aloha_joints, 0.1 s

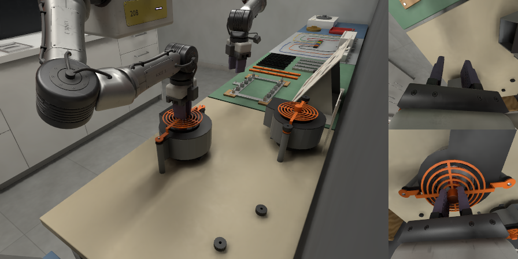R joints 56 42 -89 132 58 -91 86, 314 -138 157, -1 0 -100, -5 100 0, 21. L joints 74 54 -99 135 -112 82 141, 341 206 205, 0 0 -100, 84 -54 0, 38. Torso joints 501. Base. Camera 711 -693 535, -45 71 -54, 85 53 -1
[1.294, 0.946, -1.726, 2.354, -1.956, 1.423, 2.454, 0.40, 0.975, 0.738, -1.547, 2.310, 1.005, -1.589, 1.509, 0.23, 0.501, 0.000, 0.000, 0.000]

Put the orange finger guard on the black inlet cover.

[1.294, 0.946, -1.726, 2.354, -1.956, 1.423, 2.454, 0.40, 0.973, 0.738, -1.548, 2.308, 1.002, -1.587, 1.507, 0.00, 0.501, 0.000, 0.000, 0.000]
